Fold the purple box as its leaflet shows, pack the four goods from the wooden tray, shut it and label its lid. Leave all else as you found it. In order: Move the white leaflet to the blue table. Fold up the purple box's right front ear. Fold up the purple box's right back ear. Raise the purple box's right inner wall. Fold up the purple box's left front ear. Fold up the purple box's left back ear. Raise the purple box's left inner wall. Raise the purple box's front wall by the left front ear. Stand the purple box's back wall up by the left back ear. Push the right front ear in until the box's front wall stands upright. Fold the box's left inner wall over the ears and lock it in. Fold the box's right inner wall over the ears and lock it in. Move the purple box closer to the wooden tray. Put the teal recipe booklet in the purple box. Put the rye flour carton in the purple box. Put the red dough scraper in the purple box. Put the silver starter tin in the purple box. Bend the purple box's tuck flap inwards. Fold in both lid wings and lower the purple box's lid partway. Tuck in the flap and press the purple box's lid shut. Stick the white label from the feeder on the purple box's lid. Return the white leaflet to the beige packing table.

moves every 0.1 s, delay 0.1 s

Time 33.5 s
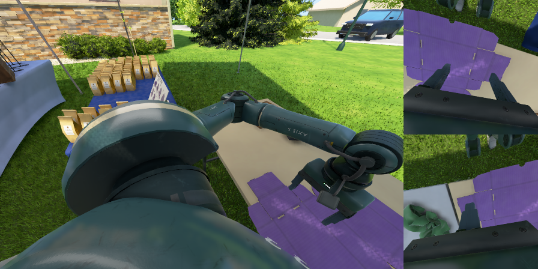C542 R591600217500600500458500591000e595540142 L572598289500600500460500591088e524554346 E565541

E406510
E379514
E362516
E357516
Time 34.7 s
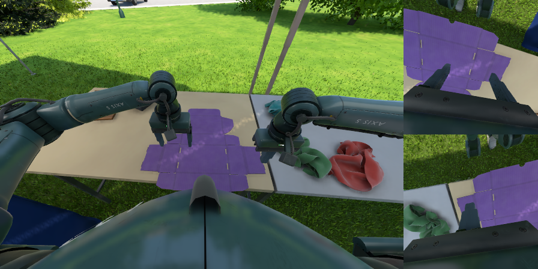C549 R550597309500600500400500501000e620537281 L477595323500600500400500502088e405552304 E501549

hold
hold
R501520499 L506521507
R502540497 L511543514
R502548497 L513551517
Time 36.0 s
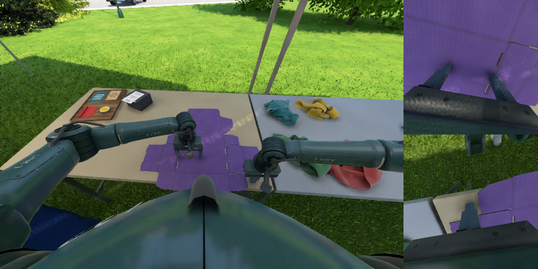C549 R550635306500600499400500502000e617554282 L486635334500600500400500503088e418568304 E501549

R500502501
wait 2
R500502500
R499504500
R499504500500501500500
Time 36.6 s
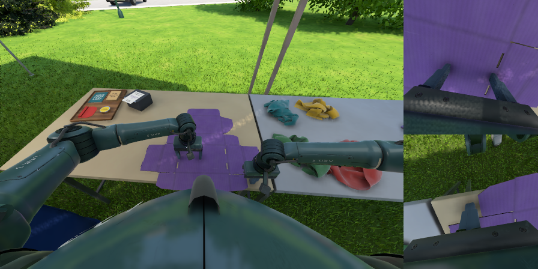C549 R550637307500600500400500502000e617554283 L486636335500600500400500503088e418569304 E501549

hold
hold
R496504500 L500507500
R493503500 L500508500
R490502500 L500509500
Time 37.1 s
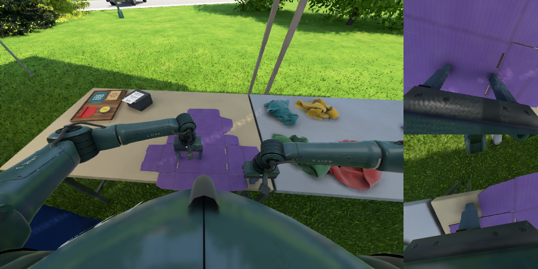C549 R550637307501600500400501502000e616554283 L486636335500600500400500503088e418569304 E501549

R489501500 L500511500
R492496500
R495489501
R491480501
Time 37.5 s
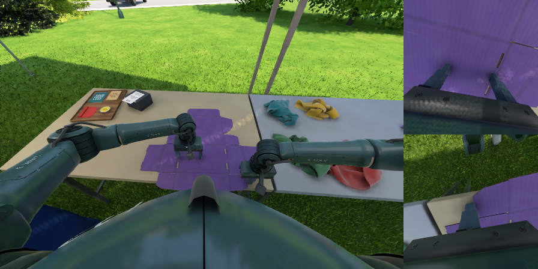C549 R548636307501600500400501503000e614555285 L486636335500600500400500503088e418569304 E501549

R486474501
R480474502
R474479502
R468488502
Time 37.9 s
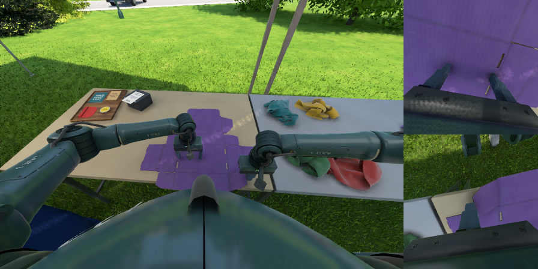C549 R544626307502600500400502503000e613552288 L486636335500600500400500503088e418569304 E501549

R465498503
R467505503
R470508502
R472513501e474508516
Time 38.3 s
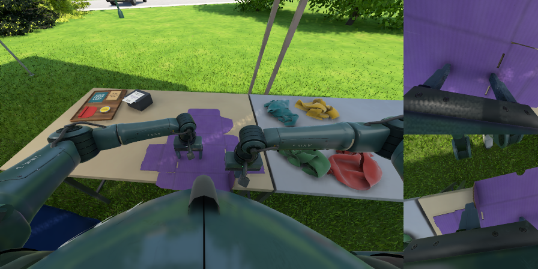C549 R530623307501600500400501502000e603553296 L486636335500600500400500503088e418569304 E501549

R475518502
R481523502
R488526501
R494517501
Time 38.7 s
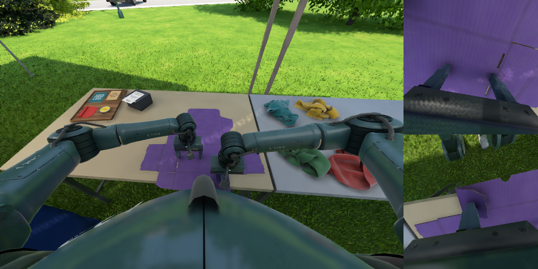C549 R519630307500600500400500503000e593558302 L486636335500600500400500503088e418569304 E501549

R498506501
hold
hold
R502491519
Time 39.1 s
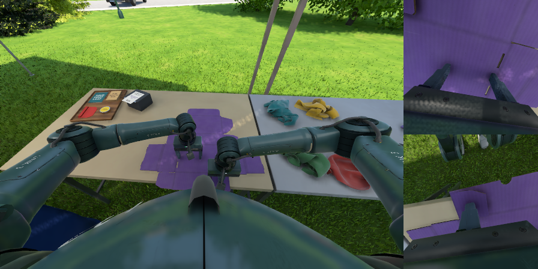C549 R518634307500600500400500503000e591561302 L486636335500600500400500503088e418569304 E501549

R505480537 L499511500499501500500
R512481544
R518488543
R525497541
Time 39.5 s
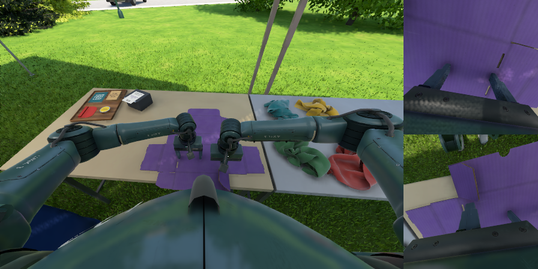C549 R522628322500600500400500503000e592556303 L486636335500600500400500503088e418569304 E501549

R530503540 L499511500500501500500
R532507540
R531507540
R532507540
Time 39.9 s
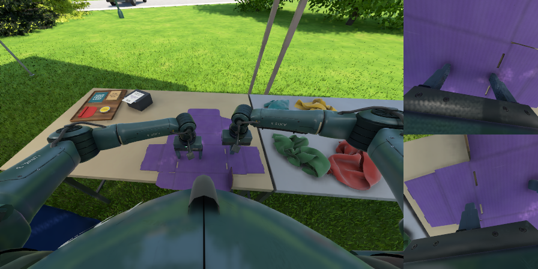C549 R534629339500600500400500502000e596554301 L486636335500600500400500503088e418569304 E501549

R532507540
R531507539
R528509536
R516514523
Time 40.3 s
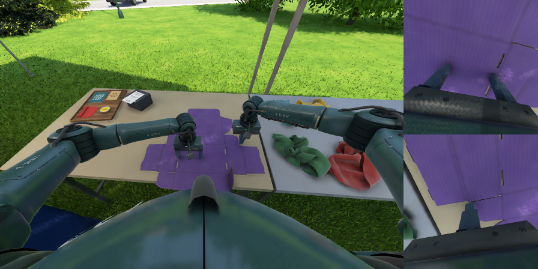C549 R548631356500600499400500503000e595554302 L486636335500600500400500503088e418569304 E501549

R502517510
R493512503
R489504501
R492496501
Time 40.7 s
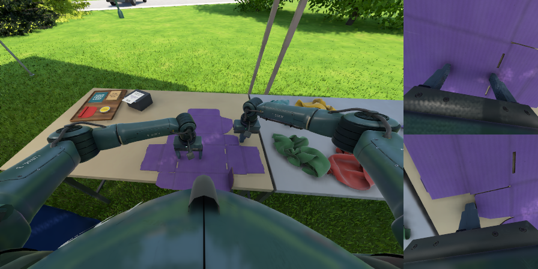C549 R549636360500600500400500503000e591557303 L486636335500600500400500503088e418569304 E501549

R494489501
R490480501
R485475501
R478475502
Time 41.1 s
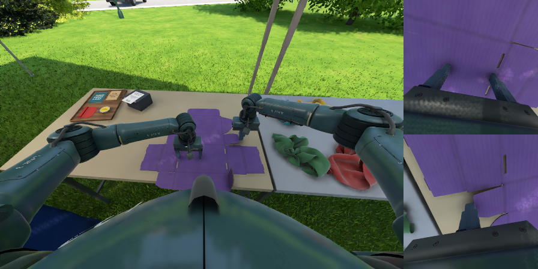C549 R547630361501600500400501503000e591555304 L486636335500600500400500503088e418569304 E501549

R472480502
R467489501
R464500501
R467506502
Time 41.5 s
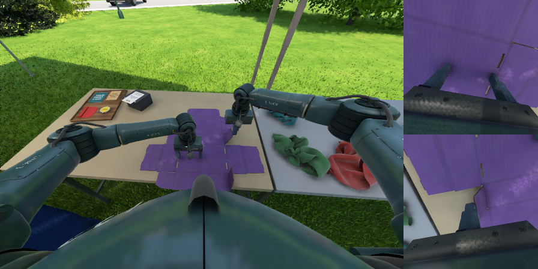C549 R536622361500600500400500502000e587551307 L486636335500600500400500503088e418569304 E501549

R469508502
R472513502
R475519502
R481525502
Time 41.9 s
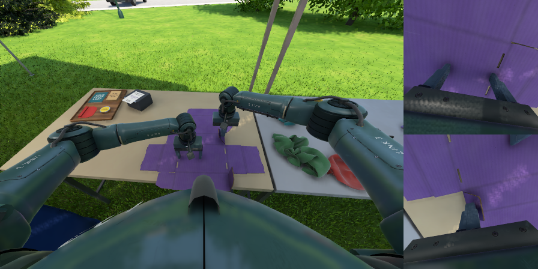C549 R523626361500600500400500502000e576553310 L486636335500600500400500503088e418569304 E501549

R488527501
R494518501
hold
hold
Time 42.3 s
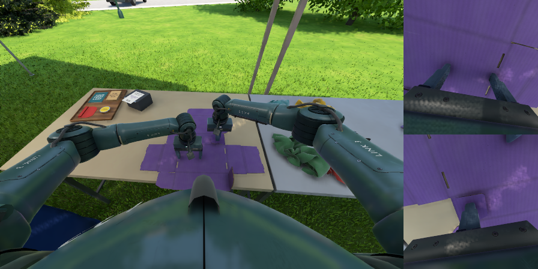C549 R518634361500600500400500503000e569558310 L486636335500600500400500503088e418569304 E501549

R501491483
R505480465500499500500
R519481464
R531490472
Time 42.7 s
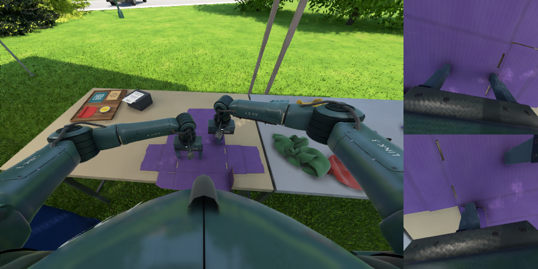C549 R520629351500600500400500502000e577556309 L486636335500600500400500503088e418569304 E501549

R542498480
R549503485
R552506486
R552507486
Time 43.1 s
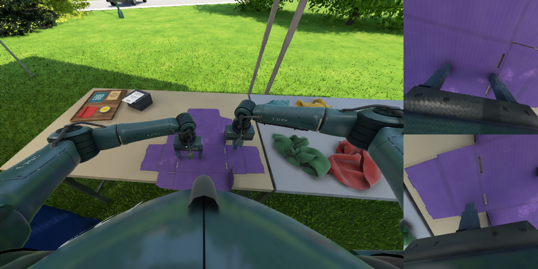C549 R542628342500600500400500502000e600553299 L486636335500600500400500503088e418569304 E501549

R552507487
R551507487
R548508487e528493472
R543510488
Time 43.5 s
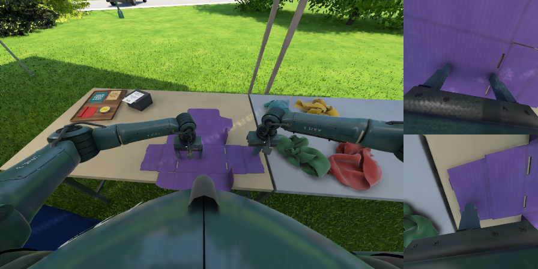C549 R562631337500600500400500502000e612551289 L486636335500600500400500503088e418569304 E501549

R525514493
R506518498
R498512501
hold
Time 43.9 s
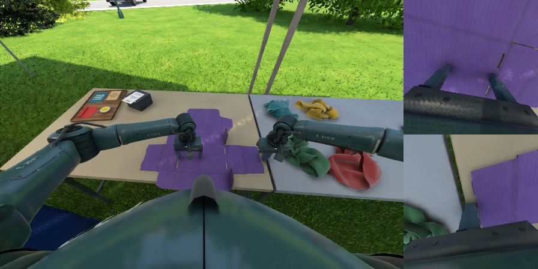C549 R571637334500600500400500502000e617552282 L486636335500600500400500503088e418569304 E501549

hold
R495502501
R492501501
R492497501
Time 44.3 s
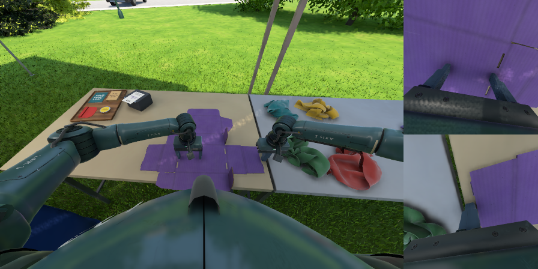C549 R570637334501600500400501502000e617552283 L486636335500600500400500503088e418569304 E501549

R496492501
R495487502500499501500
R493483502
R489480502
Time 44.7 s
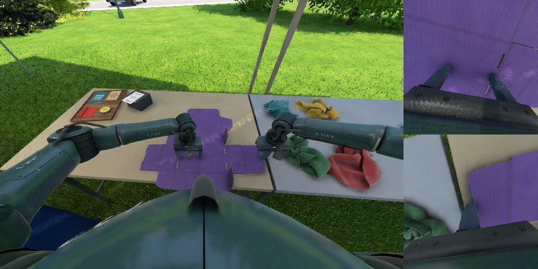C549 R569633334501600500400501501000e617551283 L486636335500600500400500503088e418569304 E501549

R485479502
R481481502
R481484502
R495494502
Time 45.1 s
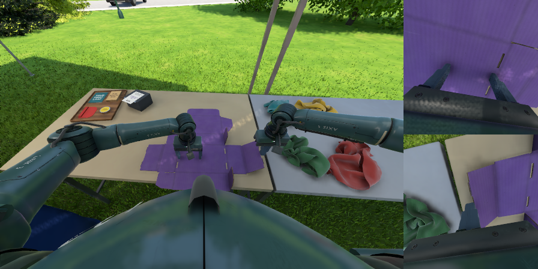C549 R564624334501600500400501501000e617548284 L486636335500600500400500503088e418569304 E501549

R511505501
R517515501
R515521501
R511526501
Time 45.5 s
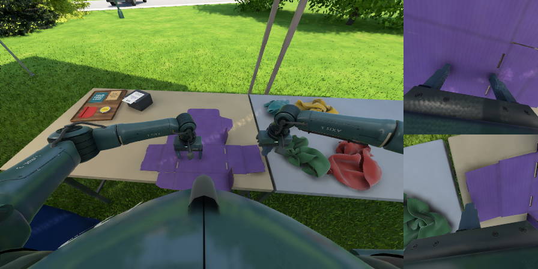C549 R568627334500600500400500501000e618548283 L486636335500600500400500503088e418569304 E501549

R506525501
R497514501
R491500501
R491489502
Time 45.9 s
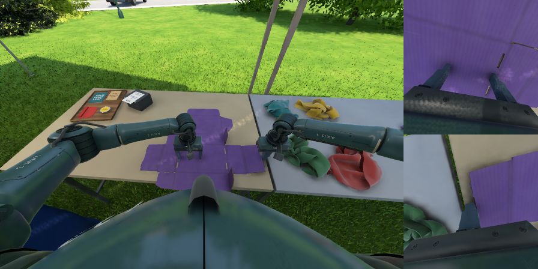C549 R569634334500600500400500501000e617552282 L486636335500600500400500503088e418569304 E501549

R491481502e500490503
R486475502
R481473502
R477474502
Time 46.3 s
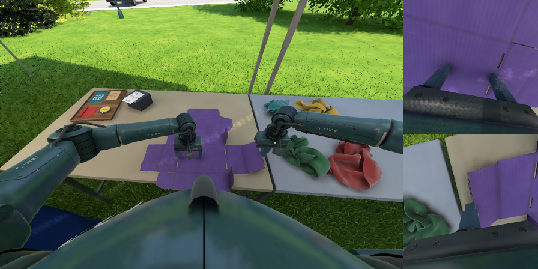C549 R565625334501600500400501501000e617548284 L486636335500600500400500503088e418569304 E501549

R473476502
R470482502
R466488502
R463491503
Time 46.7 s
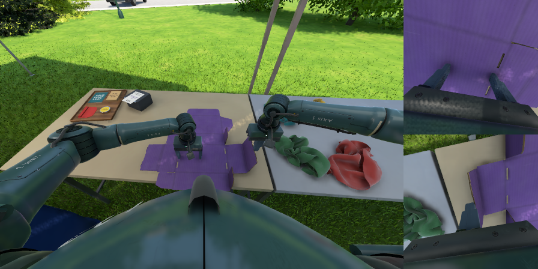C549 R551615334500600500400500501000e611545291 L486636335500600500400500503088e418569304 E501549

R462491503
R461491502
R460493502
R460498502e471498520
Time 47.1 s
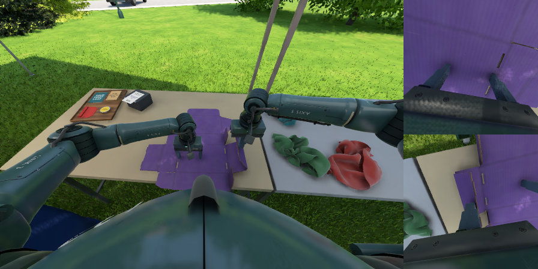C549 R537611334500600500400500501000e604545298 L486636335500600500400500503088e418569304 E501549

R460503502
R461510502
R466511502
R488491501
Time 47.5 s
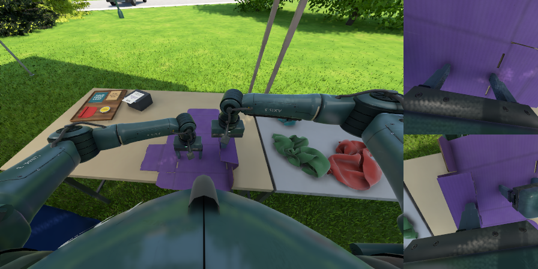C549 R519613334500600500400500501000e590546306 L486636335500600500400500503088e418569304 E501549

R513469501
R531464501
R536470501
R525483501
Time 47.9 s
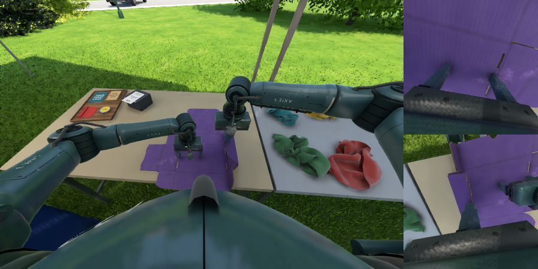C549 R526601334500600500400500501000e593542305 L486636335500600500400500503088e418569304 E501549

hold
hold
hold
hold
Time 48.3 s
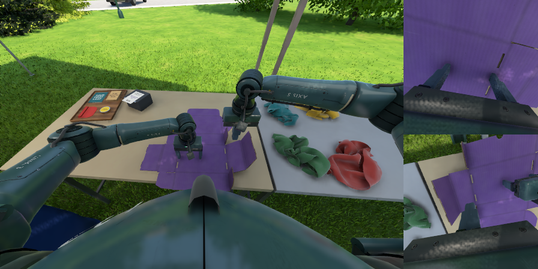C549 R530599334500600500400500501000e598540302 L486636335500600500400500503088e418569304 E501549

hold
R500501502
R501502503
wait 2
R500501502
hold
R498501501500506500540 L499503500
